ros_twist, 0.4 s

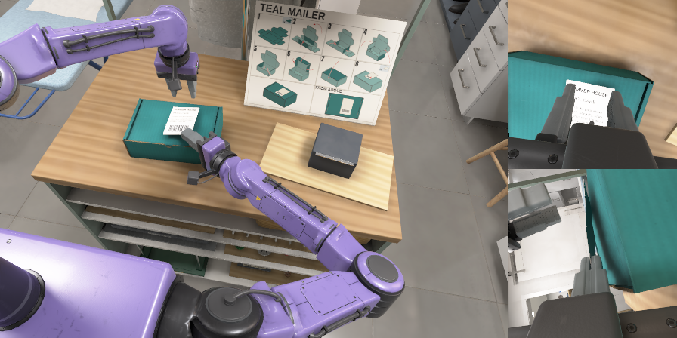R 521 -40 98, 56 82 -11, -6 -9 -99, 0. L 629 0 144, 17 2 -98, 11 -99 0, 40. Camera 13 -270 749, 56 6 -83, 18 -98 6

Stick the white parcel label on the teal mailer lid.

right_twist: {linear: {x: 0.000, y: 0.000, z: 0.000}, angular: {x: 0.00, y: 0.00, z: 0.00}}
right_gripper: {position: 0.000}
left_twist: {linear: {x: -0.011, y: 0.002, z: -0.108}, angular: {x: -0.01, y: 0.08, z: 0.09}}
left_gripper: {position: 0.040}
